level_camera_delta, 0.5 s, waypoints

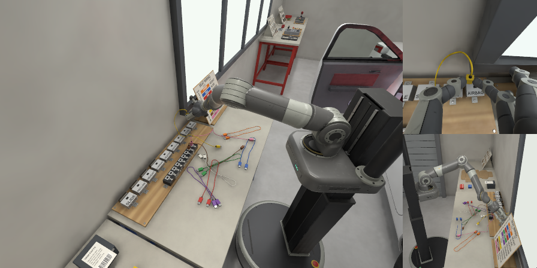R -89 785 1125, -59 65 48, 53 -14 84, 12, tips 0 -19 176, 30 95 176, 0 16 177, -30 95 176. Base. Camera 951, 0 65 76, 100 1 0

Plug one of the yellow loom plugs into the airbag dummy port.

R498564539502502502488t500513495i500500500m500481492r500499501 B500500500
